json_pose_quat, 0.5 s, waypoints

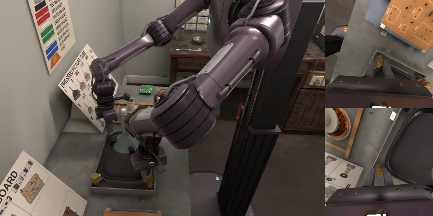R 514 -39 90, 0 -1 -100, -45 89 -1, 23. L 338 220 89, 0 0 -100, 94 33 0, 24. Base. Camera 322 775 834, -3 -79 -61, -100 3 2
{"right": {"position": [0.514, -0.039, 0.090], "rotation": [0.001, -0.230, 0.973, -0.005], "gripper": 0.023}, "left": {"position": [0.338, 0.220, 0.089], "rotation": [0.001, 0.580, 0.815, 0.000], "gripper": 0.024}, "base": [0.000, 0.000, 0.000]}

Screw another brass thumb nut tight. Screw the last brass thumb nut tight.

{"right": {"position": [0.514, -0.039, 0.089], "rotation": [-0.001, 0.099, 0.995, -0.002], "gripper": 0.014}, "left": {"position": [0.336, 0.220, 0.090], "rotation": [0.003, 0.820, 0.572, -0.002], "gripper": 0.014}}
